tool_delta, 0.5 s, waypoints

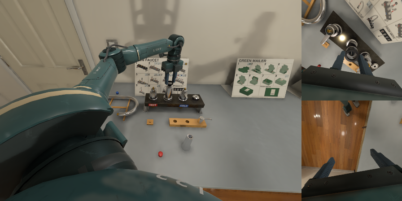R 494 140 -47, 0 100 1, -31 -1 95, 110. L 116 314 552, 0 100 1, 89 0 46, 41. Base. Head 47 40. Camera 534, 0 64 77, 100 0 0

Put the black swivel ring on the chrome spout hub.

R500500500 L499500508500499500493 B500500500 E499500
